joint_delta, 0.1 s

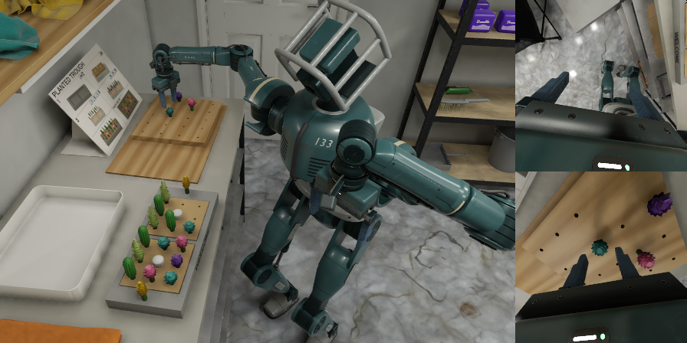R joints 86 121 -88 76 -88 90 -148, 105 -731 102, 0 0 -100, -97 -23 0, 50. L joints 139 59 -96 112 -52 113 -121, 319 260 352, 0 0 -100, 0 -100 0, 110. Torso joints 365. Base. Camera 812 531 960, -52 -54 -66, -73 68 2

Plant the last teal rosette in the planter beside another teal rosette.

R507495455498506462501500 B500500500
